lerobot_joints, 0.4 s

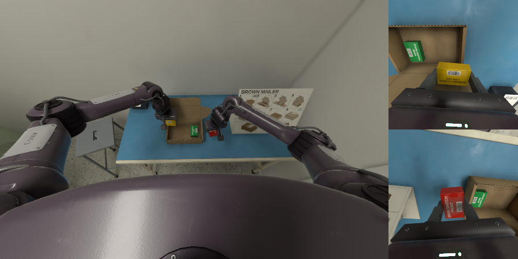R joints 42 32 -63 87 -69 -44 112, 489 -115 115, 20 4 -98, -20 98 0, 46. L joints 67 31 -91 79 -63 -24 127, 544 136 134, 20 -2 -98, 9 100 0, 71. Torso joints 904. Base. Camera 123 1 797, 48 -1 -88, -2 -100 0
{"right_j1.pos": 42.1, "right_j2.pos": 31.6, "right_j3.pos": -63.2, "right_j4.pos": 86.5, "right_j5.pos": -69.4, "right_j6.pos": -44.3, "right_j7.pos": 111.7, "right_grip.pos": 41, "left_j1.pos": 66.8, "left_j2.pos": 30.9, "left_j3.pos": -91.4, "left_j4.pos": 79.1, "left_j5.pos": -62.7, "left_j6.pos": -24.5, "left_j7.pos": 127.4, "left_grip.pos": 65, "t1.pos": 904.3, "forward.pos": 0.0, "left.pos": 0.0, "turn_left.pos": 0.0}

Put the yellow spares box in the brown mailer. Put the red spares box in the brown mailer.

{"right_j1.pos": 42.0, "right_j2.pos": 31.7, "right_j3.pos": -63.2, "right_j4.pos": 86.6, "right_j5.pos": -69.3, "right_j6.pos": -44.2, "right_j7.pos": 111.5, "right_grip.pos": 32, "left_j1.pos": 63.7, "left_j2.pos": 23.7, "left_j3.pos": -91.4, "left_j4.pos": 72.1, "left_j5.pos": -60.9, "left_j6.pos": -27.6, "left_j7.pos": 131.9, "left_grip.pos": 56, "t1.pos": 904.4, "forward.pos": -0.1, "left.pos": 0.0, "turn_left.pos": 0.0}
